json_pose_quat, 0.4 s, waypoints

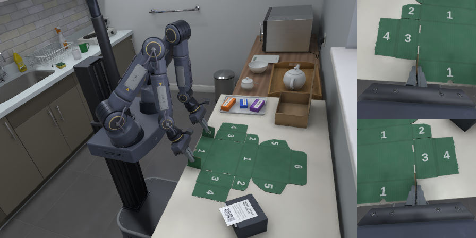R 371 -115 65, 44 0 -90, 0 -100 0, 2. L 370 125 65, 43 1 -90, 0 -100 -1, 2. Base. Camera 764 -940 899, -38 74 -55, 92 37 -14
{"right": {"position": [0.371, -0.115, 0.065], "rotation": [0.002, -0.974, 0.000, -0.226], "gripper": 0.002}, "left": {"position": [0.370, 0.125, 0.065], "rotation": [0.004, -0.975, 0.000, -0.222], "gripper": 0.002}, "base": [0.000, 0.000, 0.000]}

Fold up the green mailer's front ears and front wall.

{"right": {"position": [0.393, -0.115, 0.073], "rotation": [0.000, -0.998, -0.002, -0.065], "gripper": 0.000}, "left": {"position": [0.392, 0.123, 0.073], "rotation": [0.001, -0.998, -0.004, -0.067], "gripper": 0.000}}
